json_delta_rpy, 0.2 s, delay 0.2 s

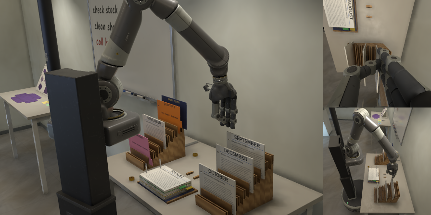R 429 -315 326, 11 -4 -99, 96 -25 12, 0, tips 0 1 169, 30 8 189, 0 15 190, -30 12 189. Base. Camera -889 -1152 861, 71 64 -28, 66 -75 -6

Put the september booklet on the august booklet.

{"arm": {"position": {"x": -1.2, "y": -12.8, "z": -5.4}, "rotation": {"roll": -0.6, "pitch": -2.4, "yaw": 0.0}}}
